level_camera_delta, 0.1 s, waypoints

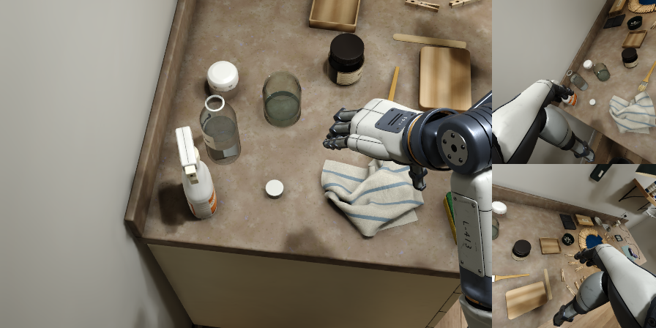R 329 737 746, 0 100 0, -60 0 80, 96, tips 15 -12 123, 21 106 124, 4 106 125, -13 107 122, -28 104 102. L 130 736 394, 2 100 3, 70 0 -71, 96, tips 15 12 123, 21 -106 124, 4 -106 125, -13 -107 122, -28 -104 102. Camera 1080, -6 88 46, 100 7 0

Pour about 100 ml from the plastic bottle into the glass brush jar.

R500500500 L467520487507469495500
